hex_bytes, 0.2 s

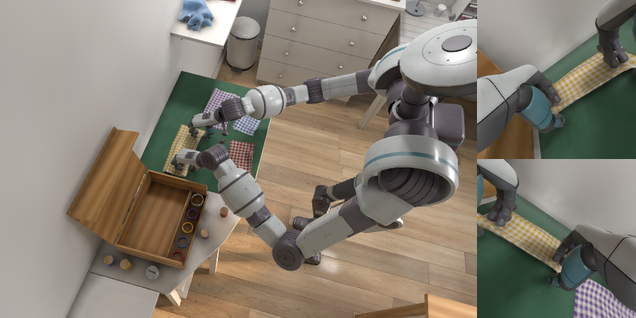R -63 1305 847, -7 100 0, -97 -7 22, 28, tips 21 34 153, 30 82 154, 5 82 154. L -113 1305 676, -7 100 3, 95 8 -31, 28, tips 21 -33 153, 30 -82 154, 6 -82 154. Base. Camera 1328, 8 87 49, 100 -9 0

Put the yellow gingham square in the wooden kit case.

7FE7FF816800800800C2D8008008008008008008008008007FF803820800800800C3C800800800800800800800800800800800800
